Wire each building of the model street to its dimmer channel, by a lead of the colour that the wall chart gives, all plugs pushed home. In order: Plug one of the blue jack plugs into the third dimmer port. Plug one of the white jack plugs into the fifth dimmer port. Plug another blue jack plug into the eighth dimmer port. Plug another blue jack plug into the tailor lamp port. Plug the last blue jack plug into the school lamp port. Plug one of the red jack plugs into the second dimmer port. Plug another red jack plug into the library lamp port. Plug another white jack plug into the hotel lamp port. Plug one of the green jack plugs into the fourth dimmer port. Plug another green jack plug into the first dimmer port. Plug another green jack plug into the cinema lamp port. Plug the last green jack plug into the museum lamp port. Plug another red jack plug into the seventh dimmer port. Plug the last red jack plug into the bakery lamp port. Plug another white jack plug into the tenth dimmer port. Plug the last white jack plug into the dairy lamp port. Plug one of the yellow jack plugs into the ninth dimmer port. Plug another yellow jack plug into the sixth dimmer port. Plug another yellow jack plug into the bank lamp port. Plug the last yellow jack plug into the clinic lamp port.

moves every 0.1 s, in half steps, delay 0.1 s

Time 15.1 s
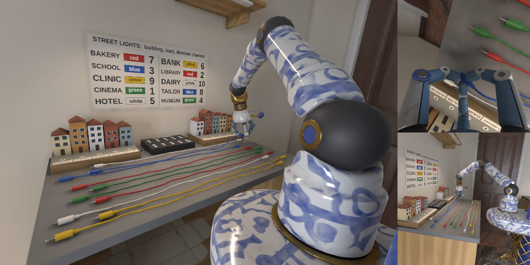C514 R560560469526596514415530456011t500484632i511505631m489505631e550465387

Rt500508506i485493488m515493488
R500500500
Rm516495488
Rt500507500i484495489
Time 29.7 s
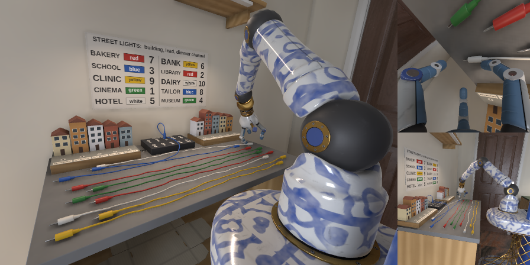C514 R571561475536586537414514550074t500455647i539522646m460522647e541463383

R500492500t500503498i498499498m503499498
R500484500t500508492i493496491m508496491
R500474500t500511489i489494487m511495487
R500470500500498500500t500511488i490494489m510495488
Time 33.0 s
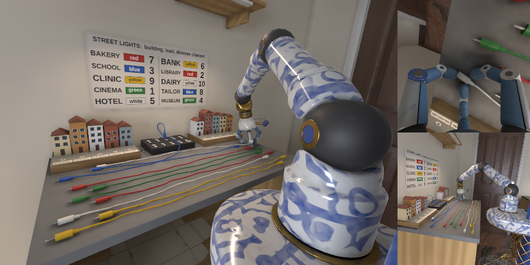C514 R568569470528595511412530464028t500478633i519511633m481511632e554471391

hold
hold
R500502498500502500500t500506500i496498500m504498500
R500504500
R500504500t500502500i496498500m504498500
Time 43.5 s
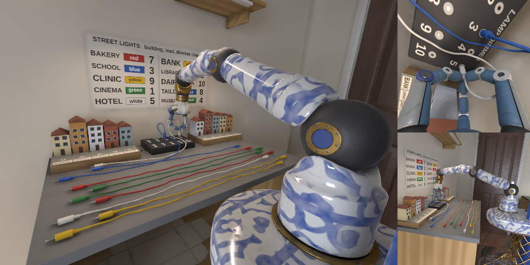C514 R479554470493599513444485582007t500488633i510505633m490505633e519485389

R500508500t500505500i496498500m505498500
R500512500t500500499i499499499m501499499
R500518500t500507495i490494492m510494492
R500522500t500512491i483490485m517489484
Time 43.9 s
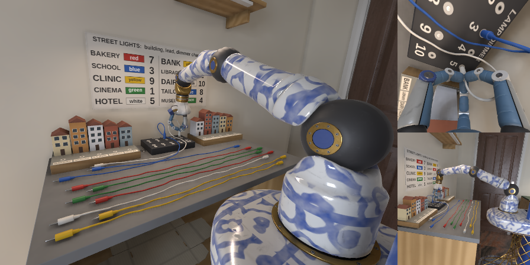C514 R479555470493599514444484582003t500491632i509505633m492505633e519485389

R500522500t500516488i478487480m522487479
R500524502500500498500m522487480
R500520502
hold
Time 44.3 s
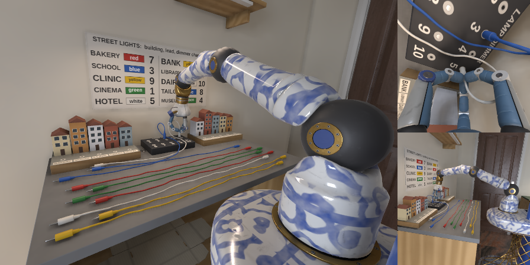C514 R479557470493599515444484581002t500491631i508505632m492505632e519485388

hold
R500512502t500513492i482489485m518489484
R500506502t500496506i498498502m502498502
R500504502t500474514i521512513m480511511
R500502502t500469514i530517514m470517513
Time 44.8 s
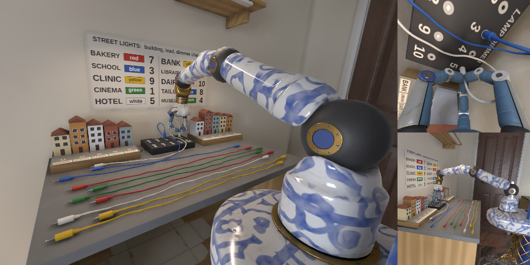C514 R479556470493599514444484582002t500491632i508505633m492504633e519485388

R500500500t500465513i531518511m468519511
R500488500t500477504i517510503m482511504
R500476500t500491501i506504500m493504501
R500468500500500502500t500498499
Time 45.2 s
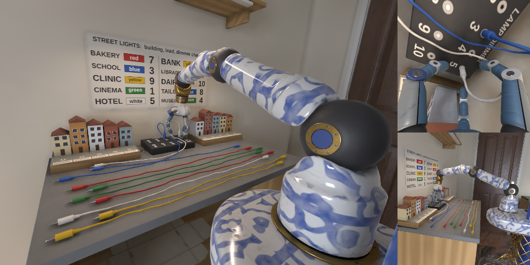C514 R479555470493599514444485582072t500457647i538522647m462522647e519485388

R500448500
R497426493497502504500
R481426472495506505500
R461440448495510507500m501500500
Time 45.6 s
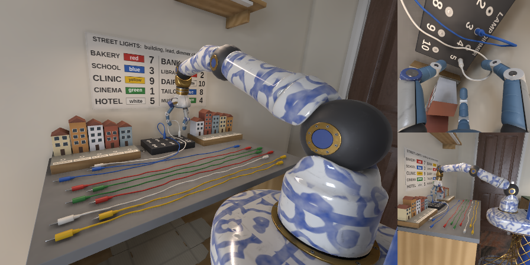C514 R478542469491599513446484582075t500455646i539523647m460523647e519481387

R446466427492510509500
R440488416490510512500
R436500413490510512500
R436500413490512510500
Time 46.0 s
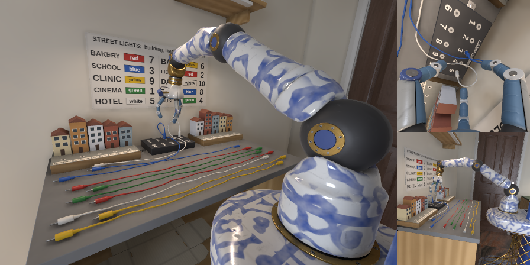C514 R468536455486599509452485587074t500455646i539523647m461523647e518471380

R434500413490512510500e482464454
R434498413488510512500
R436498413488510512500
R438500414488510510500
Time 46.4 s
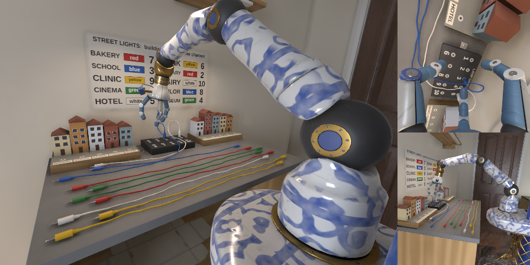C514 R453536436478598504461488591074t500455646i539523646m461523647e515462370

R436500413488510510500
R436500413488510510500
R434498413488510510500
R436498415488512510500
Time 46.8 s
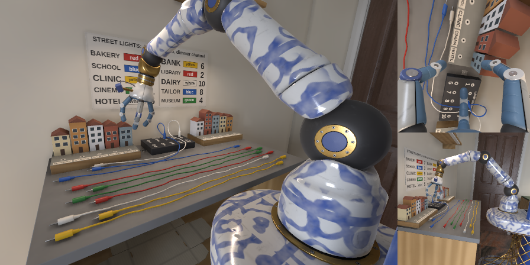C514 R440536417471596498469493595074t500455646i539523646m461523647e513458362

R436500415488512510500
R436500413488510510500
R436500413488510510500
R437498411488510510500
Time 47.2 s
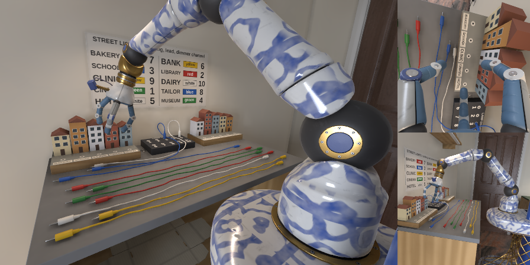C514 R426536399465593492478500597074t500455646i539523646m461523647e510456356

R436498413488510510500
R434500413488510510500
R436504415486510510500
R438512418486508510500
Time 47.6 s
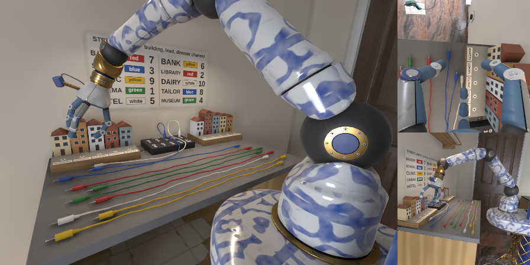C514 R412536380458590487485507599074t500455646i539523646m461523647e506456350

R448540442490506508500
R461570470493504505500
R476576496497502504500
R490568508
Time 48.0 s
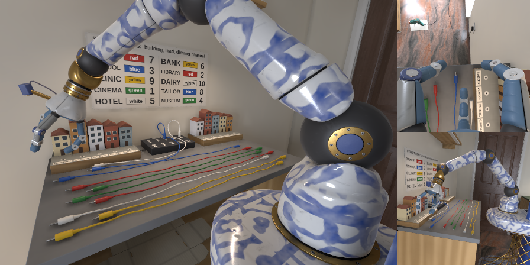C514 R400544367453587483490514598074t500455646i539523646m461523647e499461348

R499556508
R499544504
R502536498
R508530491
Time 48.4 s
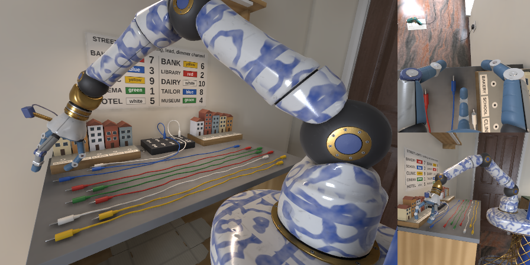C514 R399557368452586483490514599074t500455646i539523646m461523647e496466351

R513518482
R517504475
R514498476
R511498482
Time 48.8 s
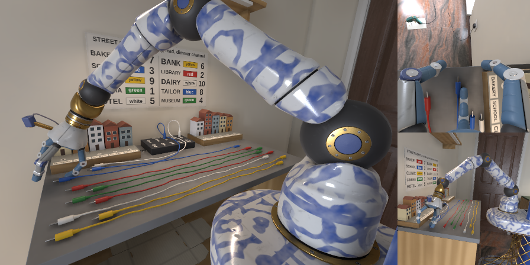C514 R401561364452586483490514599074t500455646i539523646m461523647e497464350

R508500489
hold
hold
hold
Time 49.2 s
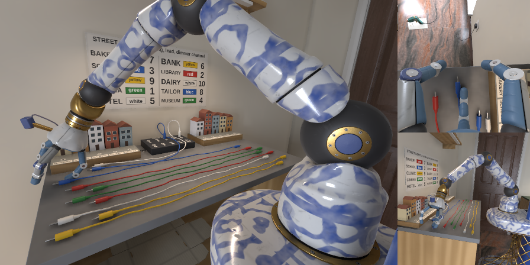C514 R403561362452586483490514599074t500455646i539523646m461523647e498463350

hold
hold
R500492500t500507494i495497495m505497494
R500484500t500511490i490494489m510494488
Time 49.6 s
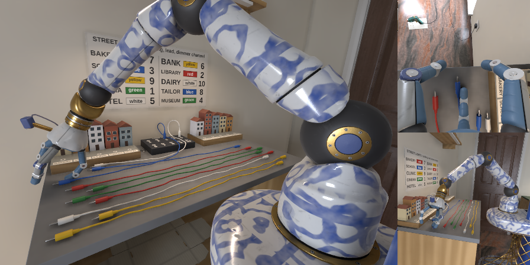C514 R403561362452586483490514599074t500455646i539523646m461523647e498463350

R500474500t500513487i489493487m510494487
R500472500498502500500t500511492i490494491m509494492
R502482500496506497500i491495496m509494497
R506494501493514493500i492495499m508495499
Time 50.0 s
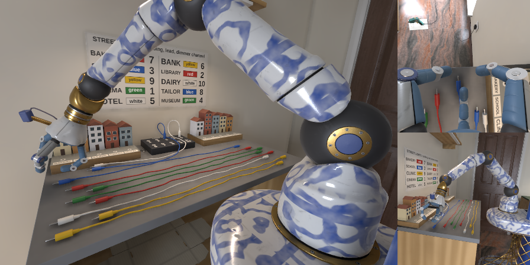C514 R403556362452586483491514599046t500469634i527516634m473516634e499461349

R509502504486528487500t500502499i495497499
R513504506481540482500t500504499
R517504505478548478500t500498501i499499499m501499499
R521504506476554475500t500502498i494496497m506497497
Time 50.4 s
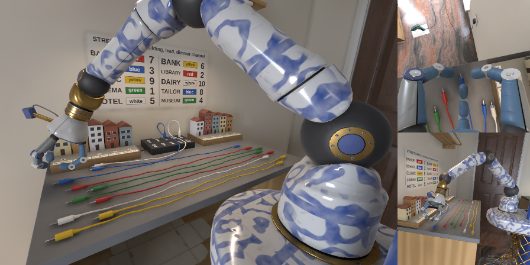C514 R405556363456588483511524597032t500474633i520511633m480511633e498461346

R521506506476558475500t500502500i499500500m501500500
R521506508478558476500t500504499i498499499m503499499
R519506508482554476500t500506498i495497497m505497497
R517506505484552477500t500502500i502501501m498501501
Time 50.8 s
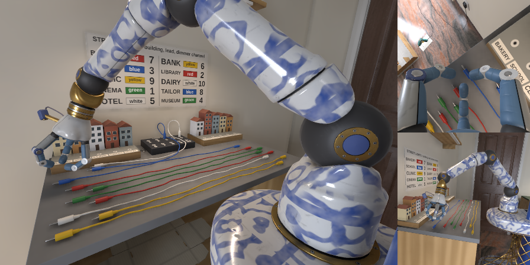C514 R409557365466593484553533578026t500476632i517510631m483510632e495462341

R513504504487542481500t500500501
R509502504492532486500
R508502503496520491500
R504502501499510496500
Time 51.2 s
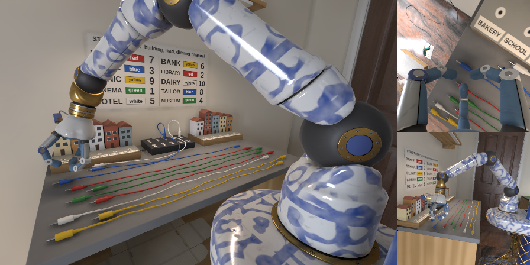C514 R413558366474595484578531554026t500478632i519510632m482510632e493464339

R502500500500504498500
hold
hold
hold
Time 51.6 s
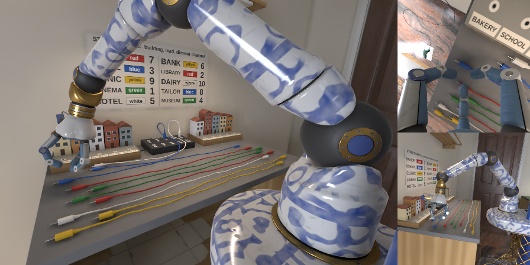C514 R413559366475596485582529550028t500478632i519511632m482511633e492464338

hold
R496510499500496500500
R490522498498492500500
R486532498498490500500
R486536497500490500500
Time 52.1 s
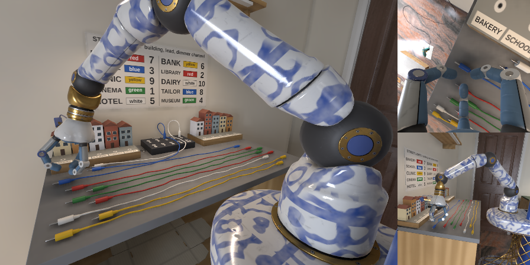C514 R411563365476596483579529553028t500478632i519511632m481511633e490468340

R489532496500492502500
R494526497
R498518500
R500514500
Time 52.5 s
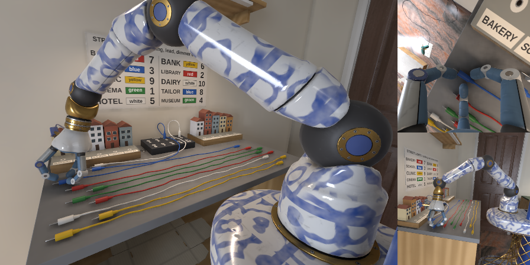C514 R410568365476595482577530556028t500478632i519511632m481511633e488471341

hold
R500502500
hold
Ri500501501m499501501
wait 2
Rt500505500i496498501m504498501
hold
Rt500505500i496498500m504498500
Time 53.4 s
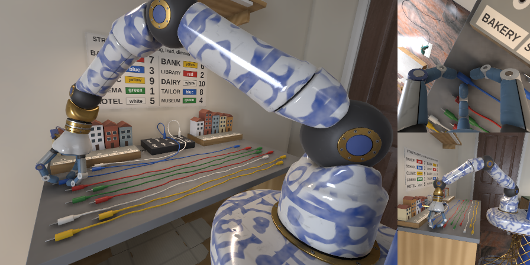C514 R410569365476595482577530556024t500480633i518510633m483510633e488472341

Rt500499500i495498500m505498500
Ri495498500m504498500
Ri496498500m504498500
Rt500500501i499500500m501500500
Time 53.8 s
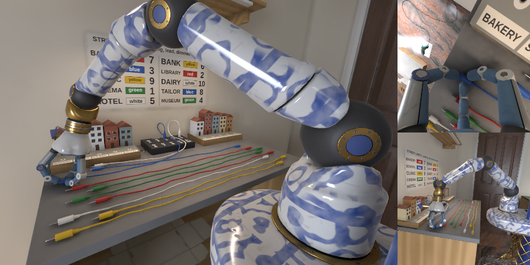C514 R410569365476595482577530556016t500481632i513507633m487507633e488472341

Rt500507497i492496494m508496494
R498494500t500513492i485492487m515492487
R500486500t500516489i480489482m520489482
R506474503t500513491
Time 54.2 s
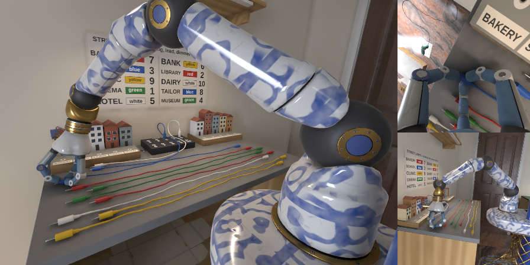C514 R410569365476595482577530556011t500484631i511506631m489506631e488472341

R509468506i482490484
R514466511
R518470513i482491485
R518478511
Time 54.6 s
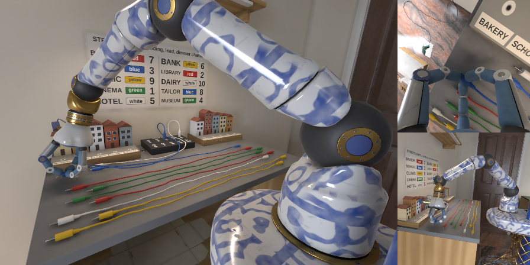C514 R412562366476595482577530556010t500484631i511505631m489505631e491467341

R513484508
R506492503500500498500
hold
R500500500
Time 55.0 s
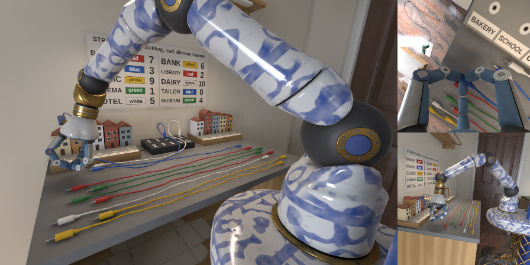C514 R414559368476596482577530556010t500484631i511505631m489505631e492465341

hold
hold
hold
Rt500508506i485493488m515494489
hold
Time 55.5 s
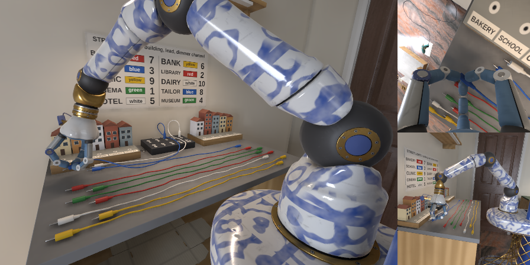C514 R414560368477596482577529556010t500485633i511505631m489505631e492465341

Rt500507505
Ri483495487
Rt500506501
Rt500506500i483495488
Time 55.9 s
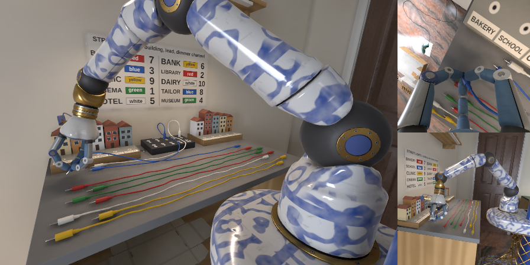C514 R414560368477596482577529556008t500489640i511504632m488505632e492465341

hold
hold
hold
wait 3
R507490507504496501500
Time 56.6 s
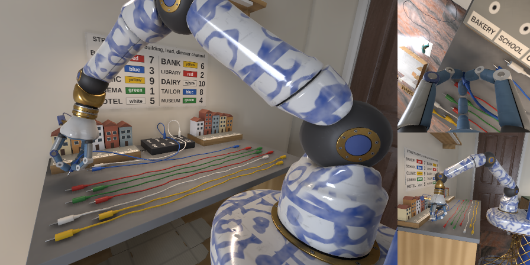C514 R414560368477596482577529556008t500489641i511504632m488505632e492465341

R515480519506490501500
R530462536512480502500
R541446552516472503500
R553434568520464504500
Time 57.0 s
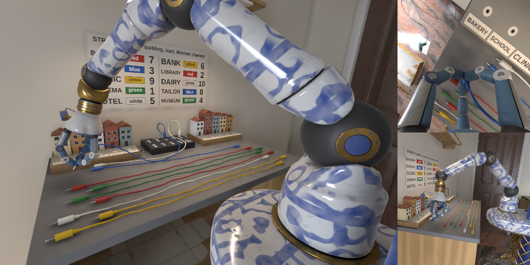C514 R417555372477596485572527563008t500489641i511504632m488505632e495462341

R563432580524456502500
R568440585524452500500
R571450590527450499500
R572466594527450499500
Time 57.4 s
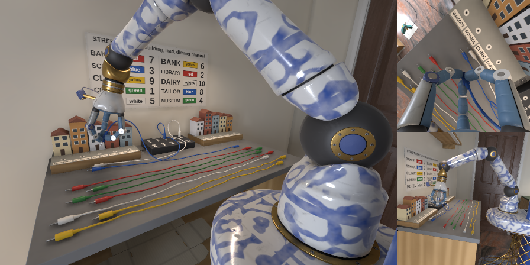C514 R430542388477597494548517586008t500489641i511504632m488505632e505454345

R576476597527448497500
R576488599527448495500
R577496599528448493500
R576500597528448493500e524498527
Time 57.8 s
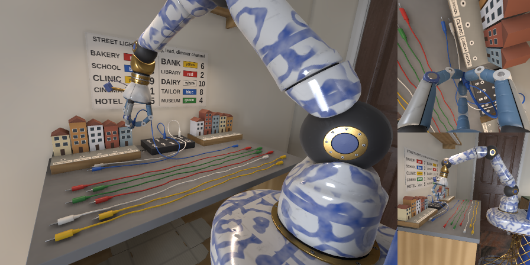C514 R446536409479598505512498599008t500489641i511504632m488505632e513451351

R576500599528448491500
R576502597526448489500
R574508595526450489500
R561534578525456488500
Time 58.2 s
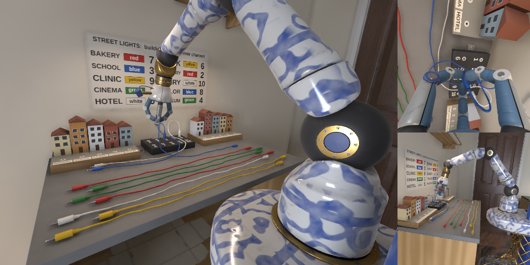C514 R462537430480597516473479594008t500489641i511504632m488505632e519451357

R541560554518464489500
R521566528511478494500
R506558509507490497500
R500538500504496499500
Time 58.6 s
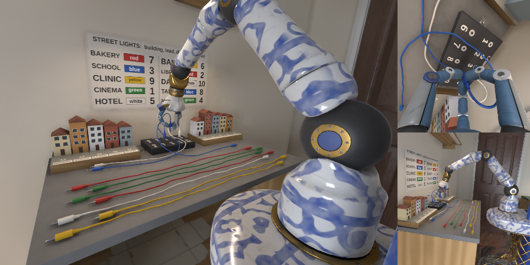C514 R472547443482595523449470580008t500489641i511504632m488505632e521454365

R498520498
R500506498
hold
R500500500
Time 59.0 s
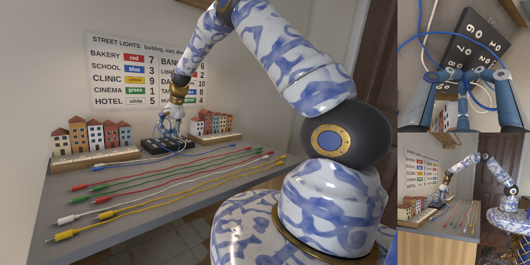C514 R472552443482595525447469579008t500489641i511504632m488505632e520455366

hold
hold
hold
hold
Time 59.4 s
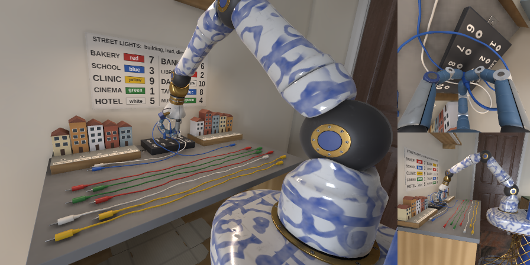C514 R472553444482595525447469579008t500489641i511504632m488505632e520455366

hold
hold
R499508496504498499500
R499516492
